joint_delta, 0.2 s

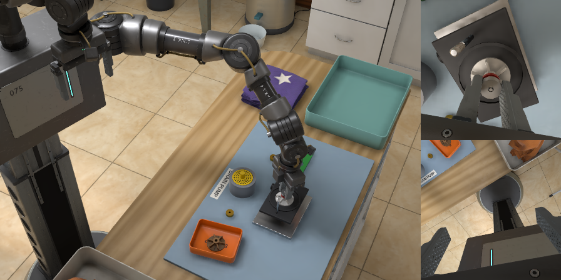R joints 159 -2 -99 95 -63 67 -161, 314 37 1473, 0 0 -100, 0 -100 0, 110. L joints 92 38 -135 62 -50 20 -167, 592 472 955, 0 0 -100, 95 -32 0, 23. Torso joints 890. Base. Camera 1213 -418 2281, -51 47 -72, 69 73 -1

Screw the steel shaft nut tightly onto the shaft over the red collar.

R500499499499500501499500 L481508550487464480658515
